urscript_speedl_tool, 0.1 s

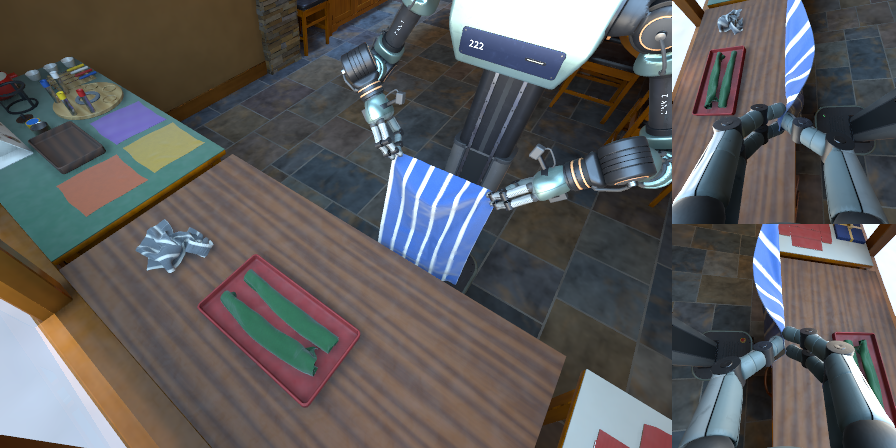R 157 562 682, 43 72 -54, -60 -22 -77, 0, tips 0 -8 144, 12 6 145, -12 9 146. L 364 562 520, -63 72 30, 61 21 77, 0, tips 0 4 142, 12 -6 144, -12 -6 145. Base. Camera 1724, 0 78 62, 100 0 0

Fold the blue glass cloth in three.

speedl(in_tool([-0.036, 0.070, 0.044, -0.04, -0.13, -0.03]), a=5) # right
rq_move(254) # right
set_thumb([0.000, 0.000, 0.000]) # right
set_index([0.000, 0.000, 0.000]) # right
set_middle([0.000, 0.000, 0.000]) # right
speedl(in_tool([-0.035, -0.069, 0.045, 0.03, -0.14, 0.01]), a=5) # left
rq_move(255) # left
set_thumb([0.000, 0.000, 0.000]) # left
set_index([0.000, 0.000, 0.000]) # left
set_middle([0.000, 0.000, 0.000]) # left
set_base([0.000, 0.000, 0.00])
